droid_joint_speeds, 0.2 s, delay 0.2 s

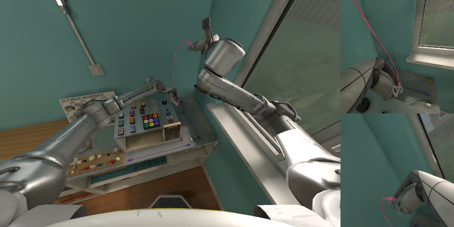R joints 56 38 -41 130 3 -97 132, 667 -99 1461, 73 57 -37, 66 -74 15, 2, tips 16 37 134, 17 61 136, 7 49 69, -11 47 61. L joints 59 25 -56 73 80 -49 18, 725 -44 1077, -31 -38 -87, -79 61 1, 0, tips 17 -39 134, 18 -61 135, 7 -48 68, -11 -47 60. Torso joints 940. Base. Head 0 49. Camera 137 -1 1636, 66 0 -75, 0 -100 0

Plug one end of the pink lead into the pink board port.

[-0.38, -0.18, -0.42, 0.18, -0.70, -0.20, 0.27, 1.00, 0.003, 0.015, -0.004, 0.006, -0.020, -0.007, 0.000, 0.000, 0.000, 0.000, 0.000, -0.005, -0.14, 0.39, 0.08, 0.56, -0.10, -0.05, 0.30, 1.00, 0.000, 0.000, 0.000, 0.000, 0.000, 0.000, 0.000, 0.000, 0.000, 0.000, 0.000, 0.000, 0.002, 0.000, 0.000, 0.00, 0.00, 0.00]
